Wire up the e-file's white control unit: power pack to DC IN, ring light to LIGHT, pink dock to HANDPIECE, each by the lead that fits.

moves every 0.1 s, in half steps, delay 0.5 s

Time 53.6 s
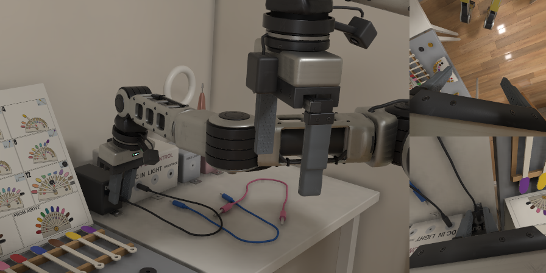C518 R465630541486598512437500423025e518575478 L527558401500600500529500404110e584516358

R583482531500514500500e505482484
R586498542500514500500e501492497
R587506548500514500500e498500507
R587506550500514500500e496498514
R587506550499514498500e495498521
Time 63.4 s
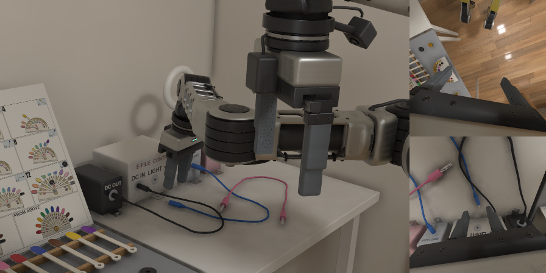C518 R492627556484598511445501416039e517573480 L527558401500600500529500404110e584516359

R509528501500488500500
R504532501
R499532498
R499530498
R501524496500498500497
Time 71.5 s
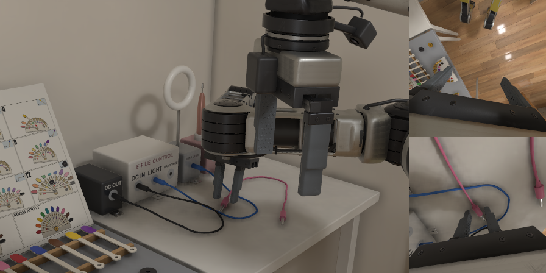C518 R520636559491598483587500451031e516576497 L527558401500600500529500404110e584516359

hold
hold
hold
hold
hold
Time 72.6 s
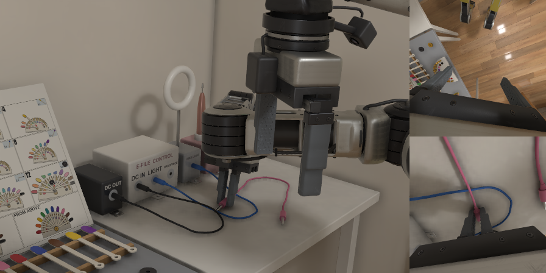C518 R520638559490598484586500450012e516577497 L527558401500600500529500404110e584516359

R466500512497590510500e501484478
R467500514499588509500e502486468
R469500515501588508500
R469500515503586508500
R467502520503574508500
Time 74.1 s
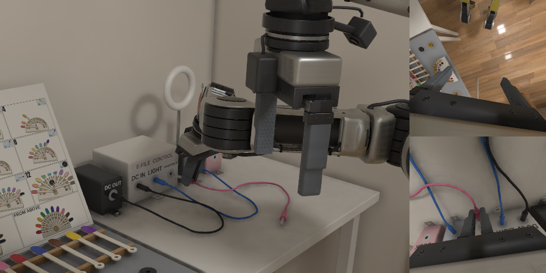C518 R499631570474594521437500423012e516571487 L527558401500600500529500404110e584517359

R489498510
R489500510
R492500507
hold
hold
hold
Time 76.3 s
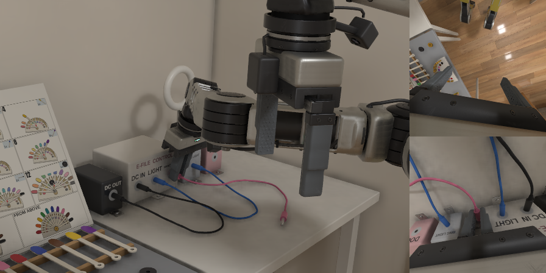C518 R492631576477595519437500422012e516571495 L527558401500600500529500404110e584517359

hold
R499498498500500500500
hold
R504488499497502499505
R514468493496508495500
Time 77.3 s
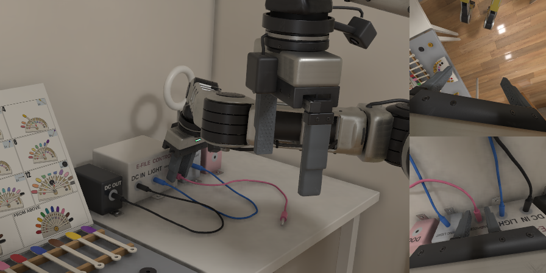C518 R492630575477596519436500423030e516570494 L527558401500600500529500404110e584517359

R542504481499592498500e501510478
R542502481500592500500
R542502479500592500500
R542502479500592500500
R542502479500592500500
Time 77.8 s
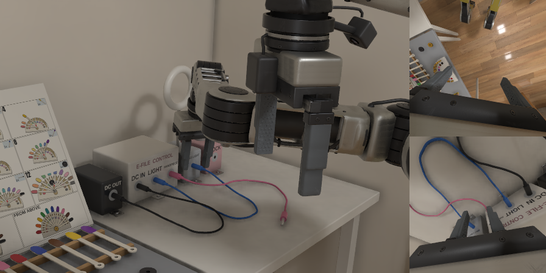C518 R504622570493598518405500468040e516568489 L527558401500600500529500404110e584517359

R541502477500592500500
R541502477500592500500e498504505
R539502478500592500500e498500507
R539502478500592500500e499502509
R538502476500592500500e499502509
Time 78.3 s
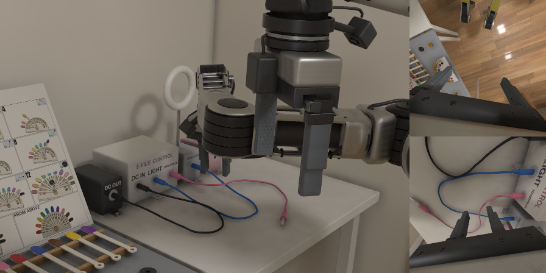C518 R515622565510598516415500552040e516572484 L527558401500600500529500404110e584516359

R538502476500592500500
R536502477500592500500
R535502477500592500500
R535502477500592500500e498494513
R535502479500590500500e499466511
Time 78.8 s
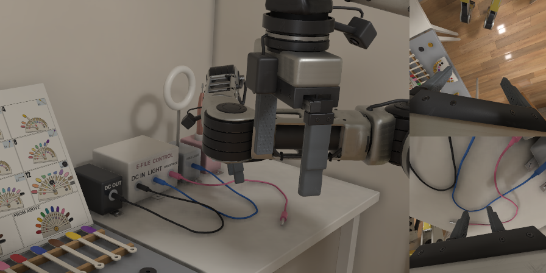C518 R526623559519598503485500599040e516574485 L527558401500600500529500404110e584516359

R536504477500590500500e501470515
R538510476500590500500e500492513
R537516479499584498500
R535520479499572498500
R530518483500556500500
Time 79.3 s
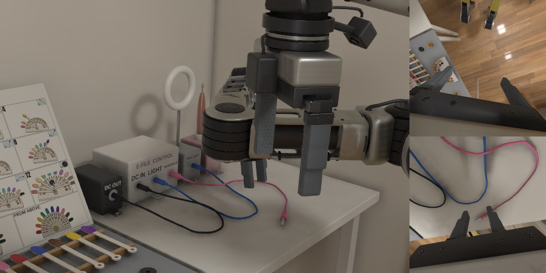C518 R537623552514598488567500574040e516574488 L527558401500600500529500404110e584516359

R523514488500538500500
R514510493500522500500
hold
hold
hold
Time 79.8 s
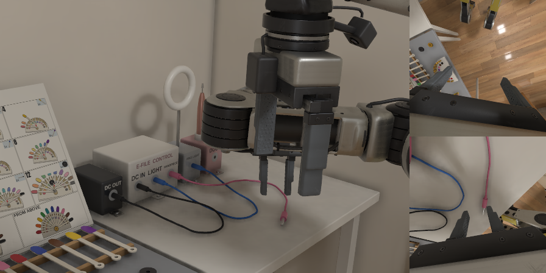C518 R547627546501598481600500504040e516571491 L527558401500600500529500404110e584516359

R503514501500506500493
R506528504500512500488
R504536505500510500500
R503536503500508500500
R503526501
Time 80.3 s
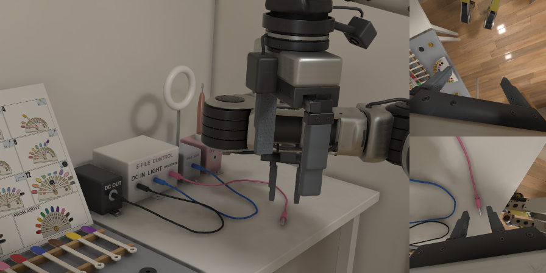C518 R550629545497598481599500484040e516572492 L527558401500600500529500404110e584516359

R501516502
R498510501
R500506500
hold
hold
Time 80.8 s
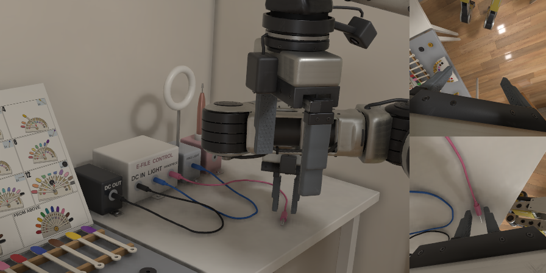C518 R551636545496598482597500477028e516575494 L527558401500600500529500404110e584516359

R500500500500500500472
hold
hold
hold
hold
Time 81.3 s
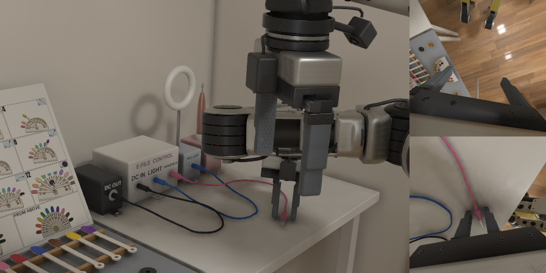C518 R551638546496598482597500476028e516576495 L527558401500600500529500404110e584516359

hold
R515482506500480500500
R529462511500456500500
R545446520500436500500
R556440527500420500500
R568448538498412501500
R575462546499408498500
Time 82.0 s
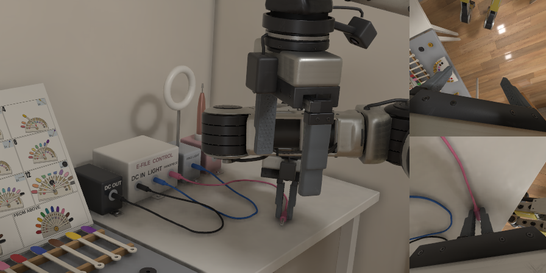C518 R551638546496598482597500476012e516576495 L527558401500600500529500404110e584516359

R579472551499408498500
R580476555500408500500
R579478557500406500500
R573480557500406500500
R558482558500408500500
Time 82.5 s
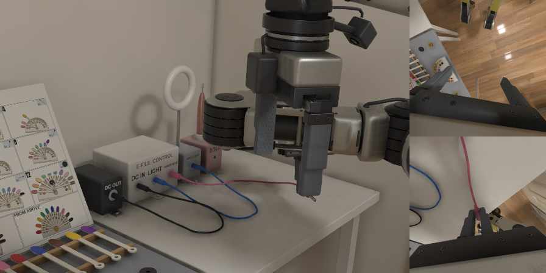C518 R564625552507598482593500538012e517573505 L527558401500600500529500404110e584516359

R541484562502408499500
R518490566502408499500
R498494568500408500500
R477496574500408500500e512476515
R460500575502408499500e510476509
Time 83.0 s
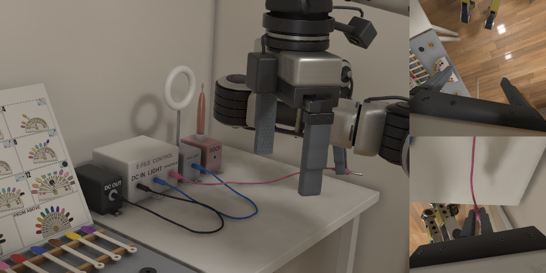C518 R585618567518598494530501595012e522569523 L527558401500600500529500404110e584516358

R448502571502408499500
R442504565500408500500
R431510551500408500500
R418516537501408502500
R404520516500412500500
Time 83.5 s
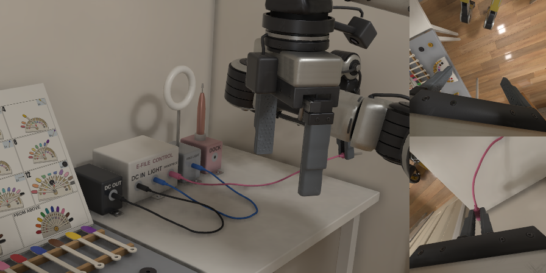C518 R589616586516598510446500584012e527563531 L527558401500600500529500404110e584516358

R396526500500416500500
R394528488500422500500
R394528482501428502500
R399528482501434502500
R404526491500440500500
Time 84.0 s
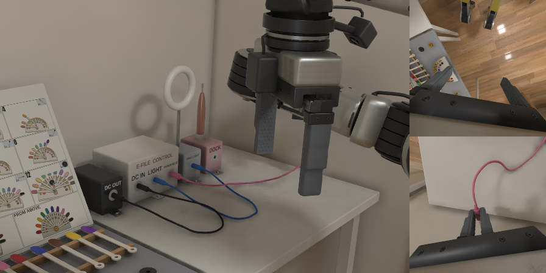C518 R573618601504598518402500521012e528559532 L527558401500600500529500404110e584516358

R418522503500454500500e499502496
R432520513500470500500
R450514515500482500500
R468508511500490500500
R485504505501494502500
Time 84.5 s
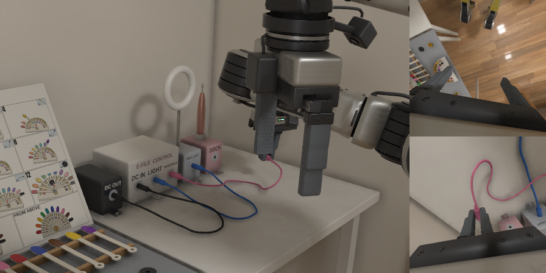C518 R542625599489598516417500444012e523558523 L527558401500600500529500404110e584516359

hold
hold
hold
R493498505
R487500511
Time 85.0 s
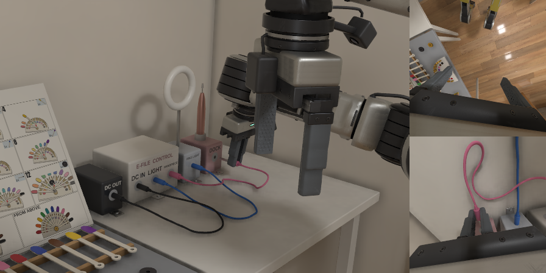C518 R525630601486598512436500423012e523561524 L527558401500600500529500404110e584517359

R486500513500502500500
R487500511
R492500507
hold
hold
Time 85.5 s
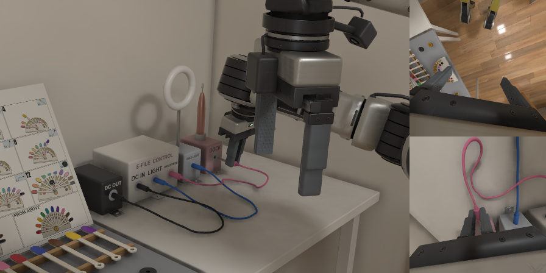C518 R524630601485598512437500422012e524561525 L527558401500600500529500404110e584517359

R500500500
R498500501
R492500507
R487500511
R482502515
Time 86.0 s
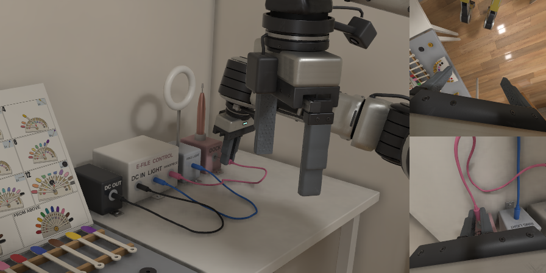C518 R522630604485598513437500423012e524562526 L527558401500600500529500404110e584517359

R479502518501500502500
R477502519
R474502522
R477502519
hold
hold
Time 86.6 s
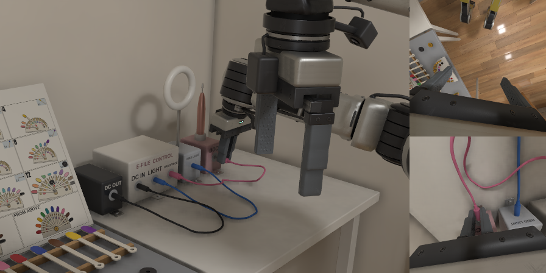C518 R520630605486598512437500423012e525563528 L527558401500600500529500404110e584517359

hold
R495500504
R501500497503500501500
hold
hold
R501498497
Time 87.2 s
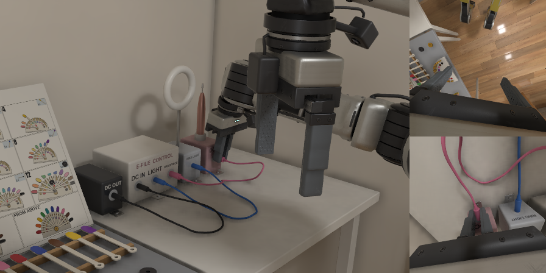C518 R517630607486598511437499423012e526564531 L527558401500600500529500404110e584517359

hold
R501498497500500500513
hold
hold
hold
R502498499500500500505
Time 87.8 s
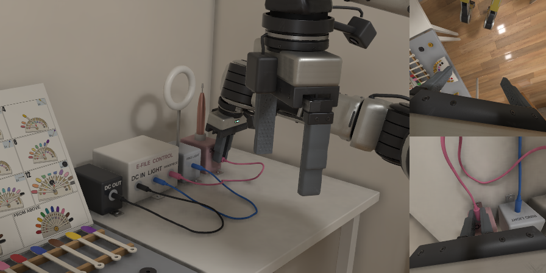C518 R517630607486598512437500423012e525564530 L527558401500600500529500404110e584517359

R507478495
R514456487500500500526
R527438469e493456468
R540430450501500502527
R544432436501500504500
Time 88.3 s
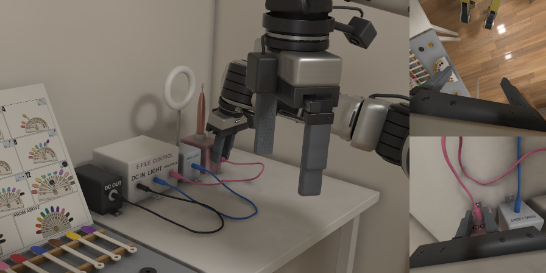C518 R518630607486598512436500423025e525564529 L527558401500600500529500404110e584517359

R539438429503500503519
R535446435503500503500
R530456445501500502508
R522470461501500502500
R514480474
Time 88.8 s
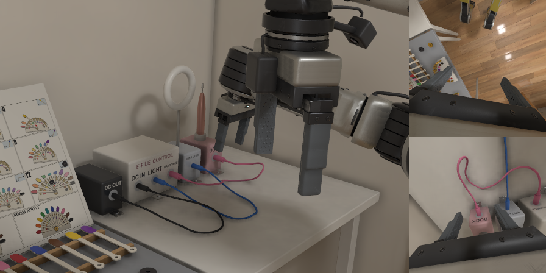C518 R522619602485598512436500423071e524555522 L527558401500600500529500404110e584517359

R506490487
hold
R500500500
hold
hold
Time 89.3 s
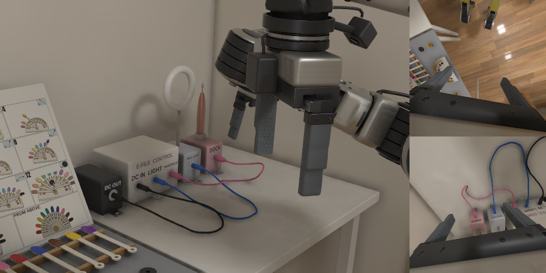C518 R532604585481597515436500423110e522547507 L527558401500600500529500404110e584517359

hold
hold
hold
hold
hold
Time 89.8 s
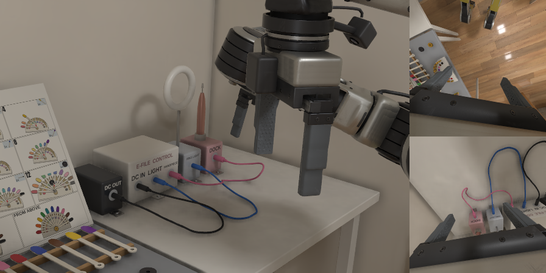C518 R533602583481597515436500423110e522546506 L527558401500600500529500404110e584517359

hold
hold
hold
hold
hold
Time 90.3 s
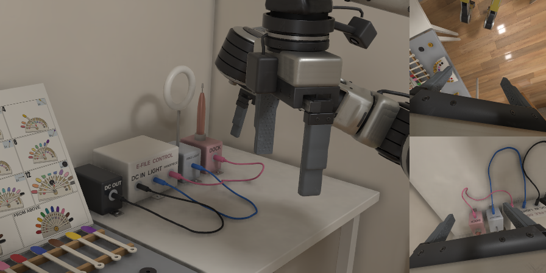C518 R533602583481597515436500423110e522546506 L527558401500600500529500404110e584517359

done
